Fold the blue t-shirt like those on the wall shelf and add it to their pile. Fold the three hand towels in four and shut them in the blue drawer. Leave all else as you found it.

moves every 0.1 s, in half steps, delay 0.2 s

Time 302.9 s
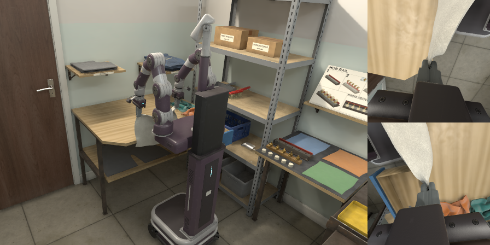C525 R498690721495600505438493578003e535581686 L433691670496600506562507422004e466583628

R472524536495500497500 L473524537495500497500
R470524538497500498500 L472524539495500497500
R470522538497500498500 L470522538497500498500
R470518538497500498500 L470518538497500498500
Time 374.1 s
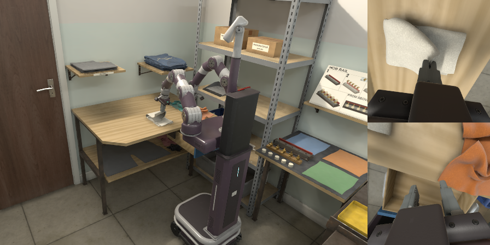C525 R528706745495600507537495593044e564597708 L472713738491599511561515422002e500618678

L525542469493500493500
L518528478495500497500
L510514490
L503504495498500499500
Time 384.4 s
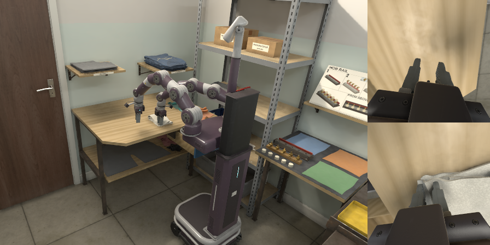C525 R468730726497600504438495578014e526638701 L428714698494600507528509404033e474615658

hold
R504508501497500498494
R504508501497500498494
R504508501498500499495
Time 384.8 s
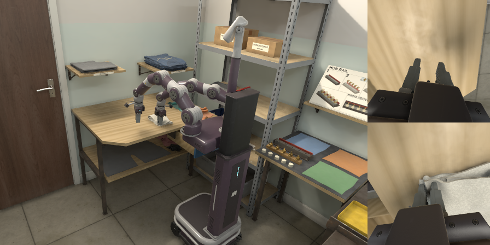C525 R468729726498600503438496578011e526639702 L428714698494600507528509404033e474615658

R506506502
hold
hold
R504506501
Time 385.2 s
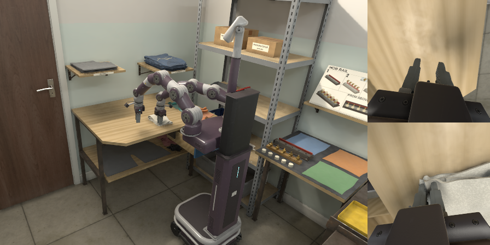C525 R468729726498600503438496578011e526639702 L428714698494600507528509404033e474615658

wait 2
R506498502
R508490503
R508480506502500501500
R508468506503500502500
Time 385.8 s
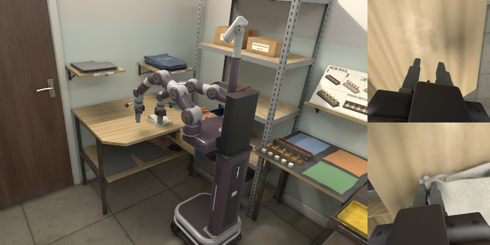C525 R468729727498600503438496578011e526638702 L428714698494600507528509404033e474615658

R508464506503500502500
R508464506
R505472506502500501500
R505480503
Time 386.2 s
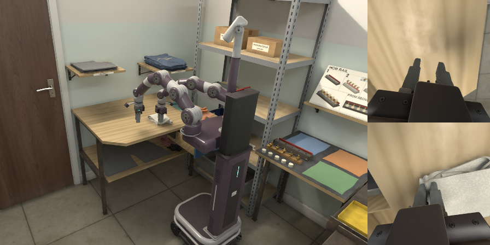C525 R469723728496600505438494578011e528632702 L428714698494600507528509404033e474615658

hold
R504494501
hold
hold
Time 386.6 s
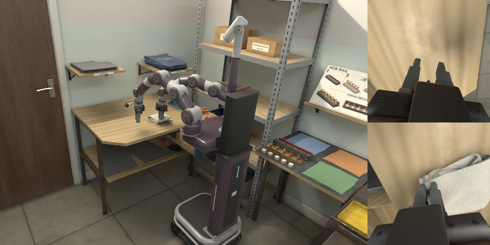C525 R470720729496600505438494578011e529630702 L428714698494600507528509404033e474615658

hold
hold
R500516493
R499534487
R499542487
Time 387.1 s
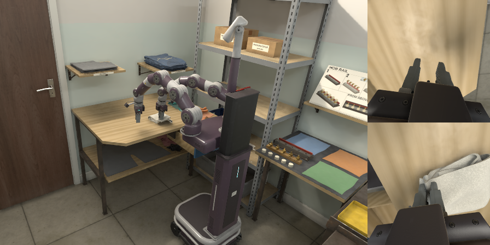C525 R470721728496600505438494578011e529631702 L428714698494600507528509404033e474615658

R501538488498500499510
R504524491
R504510491499500502513
R507504490499500502500
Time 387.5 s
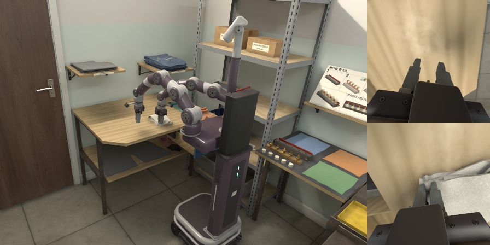C525 R469729726497600504438495578021e527636701 L428714698494600507528509404033e474615658

R509502491498500499511
R507498493
R507494493498500499500
R513486489497500498500
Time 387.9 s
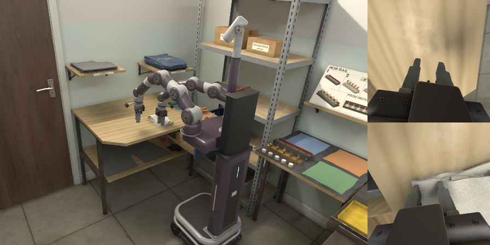C525 R470729724497600504438495578035e527635701 L428714698494600507528509404033e474615658

R515476486497500498500
R513468485497500498500
R512466487497500498500
R509478491497500498500
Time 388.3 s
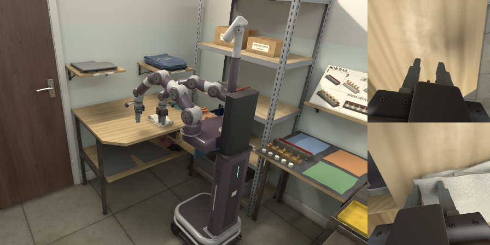C525 R472725722499600502438498578035e528631700 L428714698494600507528509404033e474615658

hold
R503498500
hold
R504500498
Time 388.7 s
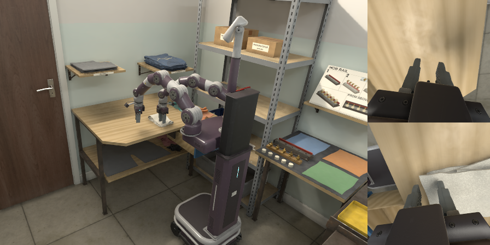C525 R473723721500600500438500578035e529629699 L428714698494600507528509404033e474615658

R505512496
R506524492
R507530490
R506528492500500500496
R503518495
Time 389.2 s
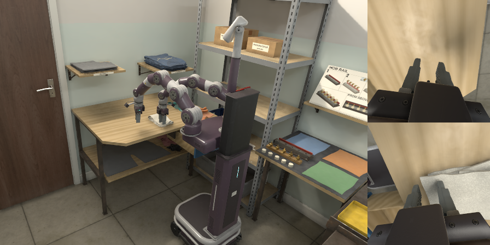C525 R473726720500600500438500578035e528631699 L428714698494600507528509404033e474615658

R501508498499500502494
R500502503
R499502504500500500492
R498500506
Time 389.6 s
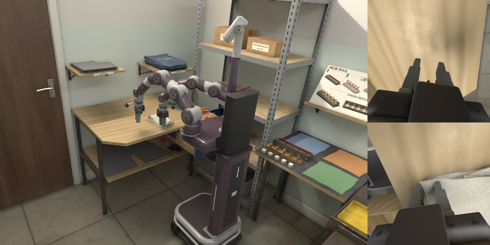C525 R474730719500600500438500578025e527633699 L428714698494600507528509404033e474615658

R498500506500500500495
R498500506
R498500506500500500496
R498500506
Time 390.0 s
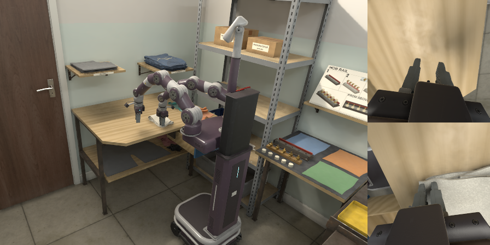C525 R473730720500600500438500578012e527634700 L428714698494600507528509404033e474615658

R499500504500500500495
R499500504
R499500504
hold
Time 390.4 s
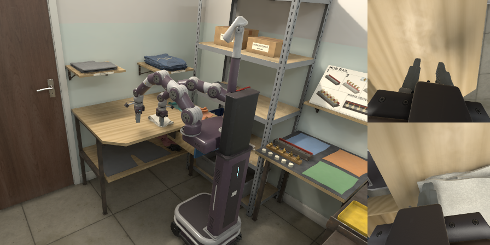C525 R472729721500600500438500578000e527635700 L428714698494600507528509404033e474615658

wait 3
R502498501
hold
R503498502
R505490503500500503500
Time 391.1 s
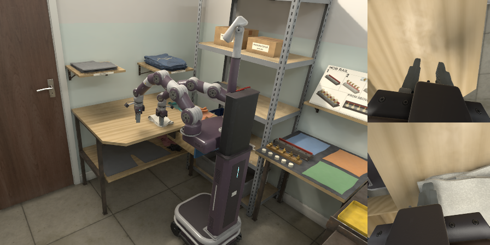C525 R471729722500600500438500578000e527636700 L428714698494600507528509404033e474615658

R505478506502500504500
R507468510505500503500
R508460513507500505500
R507466510505500503500
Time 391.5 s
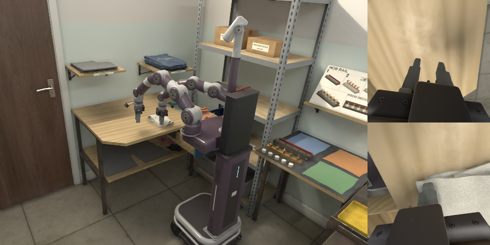C525 R472727723498600501438498578000e528632700 L428714698494600507528509404033e474615658

hold
hold
hold
hold
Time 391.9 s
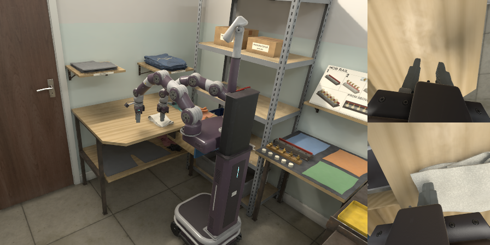C525 R473722725497600504438495578000e530628700 L428714698494600507528509404033e474615658

R504502491503500502517
R507508483507500505532
R508510479508500506500
R508512479507500505508
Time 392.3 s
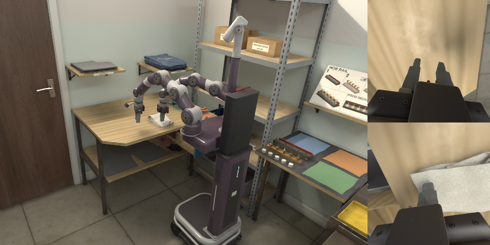C525 R473722724496600505438493578013e530627699 L428714698494600507528509404033e474615658

R507516483505500503500
R508522486503500502500
R505526489503500502500
R506526492503500502500
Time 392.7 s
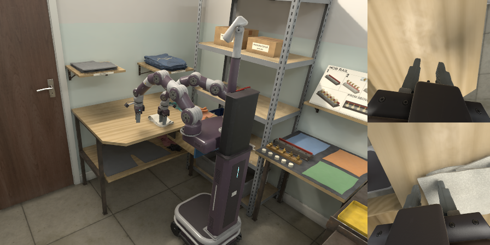C525 R474726720493599510438488578036e530626696 L428714698494600507528509404033e474615658

R505516496
R504504498
hold
hold
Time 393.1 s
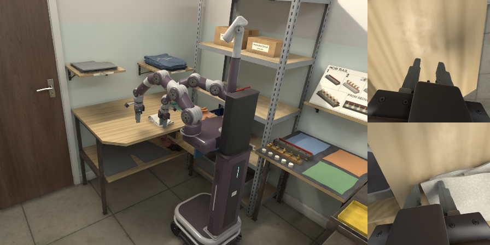C525 R474730718491599512439486578036e529627695 L428714698494600507528509404033e474615658

R502500501495500497497
R502498501492500494500
R499498502493500495493
R498498503497500500490
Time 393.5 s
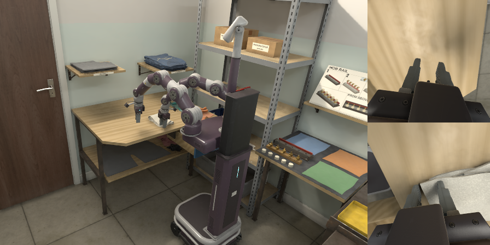C525 R474730718493599510438488578033e529628696 L428714698494600507528509404033e474615658

R499500504500500503500
R498500506503500502491
R498500506505500503500
R498500506505500503496
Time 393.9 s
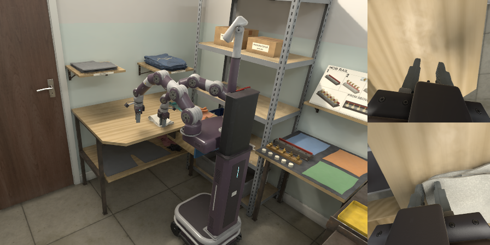C525 R473730719493599509438489578016e529629696 L428714698494600507528509404033e474615658

R498500506505500503500
R499500504503500502497
R499498504502500504500
R499498504502500504495
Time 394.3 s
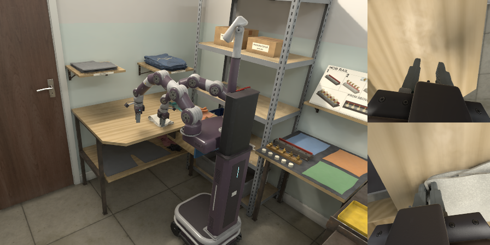C525 R472730720491599512438485577007e529629696 L428714698494600507528509404033e474615658

R499498504
R499498504502500501500
hold
R502498501
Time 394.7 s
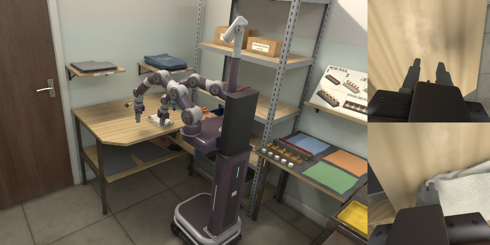C525 R472730721489599513439483577003e529628696 L428714698494600507528509404033e474615658

hold
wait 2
R505486506499504504500 L507498505498502499500
R510472514496506509500 L511500508498504499500
R511460523491506513500 L517500514497506500500
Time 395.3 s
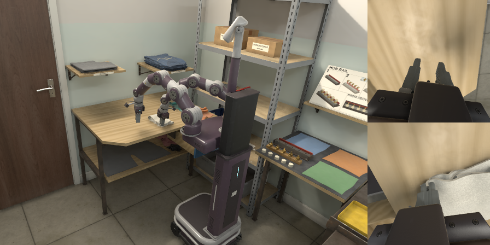C525 R472729721489598514439483577003e529627696 L428714698495600507528509404033e474615658

R513454529488508516500 L522500518497508500500
R516452536487508518500 L525500523498508499500
R516458539486506520500 L530500527498510499500
R517464542486502520500 L537502531498512499500
